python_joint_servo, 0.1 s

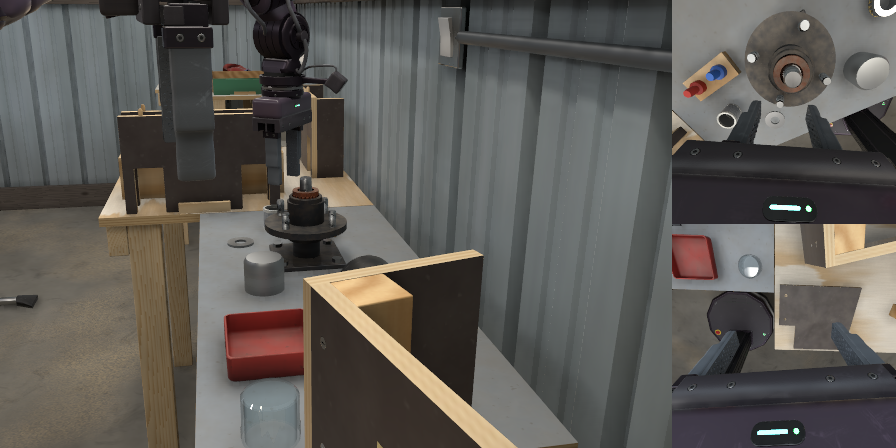R joints -5 135 21 118 -76 45 126, 390 -323 300, 0 0 -100, 14 -99 0, 110. L joints 118 44 -122 97 -75 18 107, 508 251 136, 0 0 -100, -54 -84 0, 53. Torso joints 703. Base. Camera 414 -759 382, 16 94 -31, 99 -17 1
right.servo_j([-0.085, 2.359, 0.367, 2.052, -1.324, 0.784, 2.202])
right.gripper.move(0.110)
left.servo_j([2.055, 0.766, -2.133, 1.696, -1.315, 0.310, 1.873])
left.gripper.move(0.053)
torso.move(0.703)
base.move(0.000, 0.000, 0.000)

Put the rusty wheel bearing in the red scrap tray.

right.servo_j([-0.085, 2.359, 0.368, 2.053, -1.324, 0.784, 2.203])
left.servo_j([2.045, 0.664, -2.125, 1.593, -1.313, 0.359, 1.883])
